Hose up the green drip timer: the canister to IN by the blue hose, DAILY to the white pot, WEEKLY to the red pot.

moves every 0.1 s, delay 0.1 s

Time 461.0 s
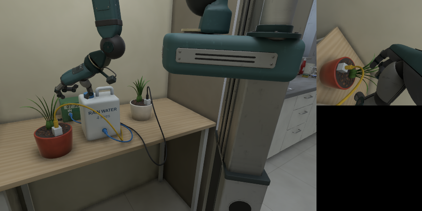C520 R430549409478589540407493464041t515508617i515585618m506543574e466416401

R507485512491511490500
R505487510493509492500
R504491508495507494500
R503494506496506495500
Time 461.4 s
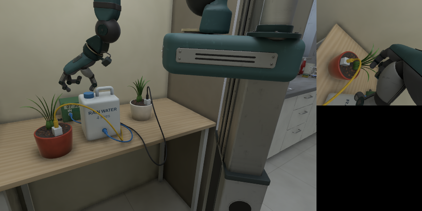C520 R434543413495595531402502479041t515508617i515585618m506543574e476405403

R502496504
hold
R500500501
hold
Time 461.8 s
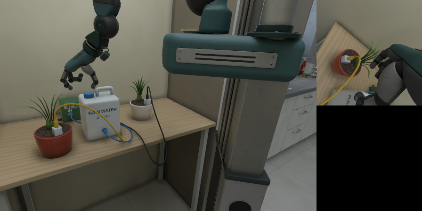C520 R435542414500596529402505482041t515508617i515585618m506543574e479403404

hold
hold
hold
hold
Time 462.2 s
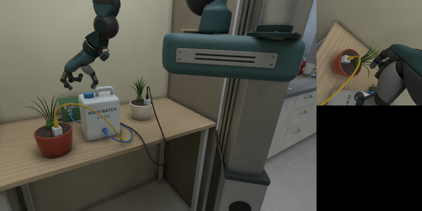C520 R434542414500596529402505482041t515508617i515585618m506543574e479403404

hold
hold
hold
hold
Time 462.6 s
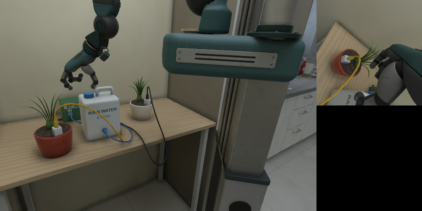C520 R434542414500596529402505482041t515508617i515585618m506543574e479403404

done
